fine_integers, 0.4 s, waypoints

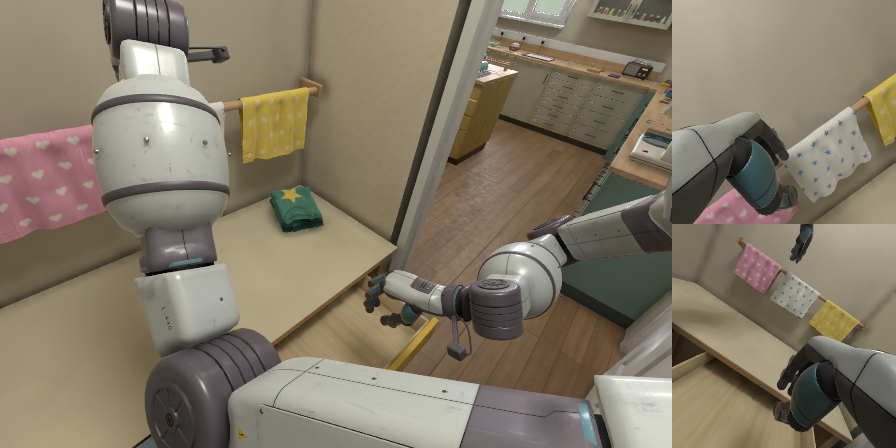R 401 -43 934, 35 0 -94, 94 0 35, 19, tips 22 38 153, 30 78 154, 6 78 154. L 883 157 1261, 32 -5 -95, -94 14 -32, 44, tips 21 -26 153, 29 -90 155, 6 -90 154. Base. Camera 225 414 1526, 46 -64 -61, -75 -65 12
40070,-4334,93441,20253,20348,3627,1947,2150,3777,15276,3036,7760,15400,567,7768,15437,88268,15660,126105,-19031,21994,-3643,4350,2117,-2622,15294,2947,-9000,15478,556,-9023,15406,0,0,0

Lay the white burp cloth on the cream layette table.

44704,-4474,95118,20237,20346,3547,1971,2149,3753,15297,3032,7809,15457,564,7763,15440,90341,15188,127185,-19063,22042,-3496,4379,2131,-2594,15297,2943,-9006,15476,560,-9028,15401,-6,1,1
